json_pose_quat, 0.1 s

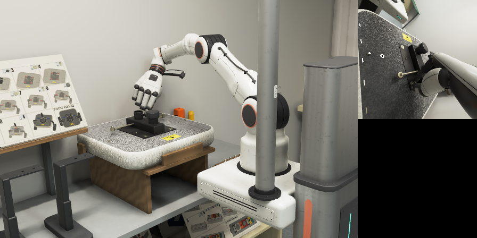R 699 -21 278, 18 28 -94, -67 74 9, 0, tips 22 52 177, 23 81 179, 9 63 95, -14 59 84, -31 58 76. Base. Camera -692 1026 748, 72 -64 -27, -67 -74 -3
{"arm": {"position": [0.699, -0.021, 0.278], "rotation": [0.135, -0.349, 0.922, 0.103], "gripper": 0.000, "thumb": [0.022, 0.052, 0.177], "index": [0.023, 0.081, 0.179], "middle": [0.009, 0.063, 0.095], "ring": [-0.014, 0.059, 0.084], "little": [-0.031, 0.058, 0.076]}, "base": [0.000, 0.000, 0.000]}

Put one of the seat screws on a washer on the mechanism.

{"arm": {"thumb": [0.022, 0.051, 0.177], "index": [0.023, 0.084, 0.179], "little": [-0.030, 0.058, 0.076]}}
